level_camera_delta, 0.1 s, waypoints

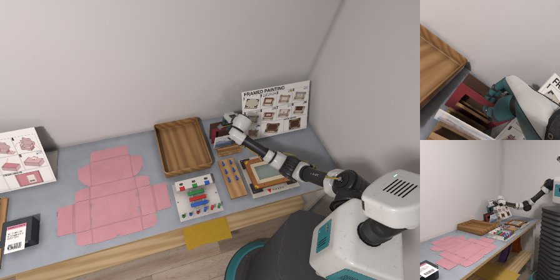R 162 1166 907, -3 99 10, -29 -11 95, 7, tips 15 35 125, 24 57 126, 6 58 126, -10 40 66, -22 39 60. Base. Camera 1292, 5 82 57, 100 -6 0

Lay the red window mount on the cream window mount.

R500497501501500500493t500506500i500493499m500493500r500499499l500499499 B500500500
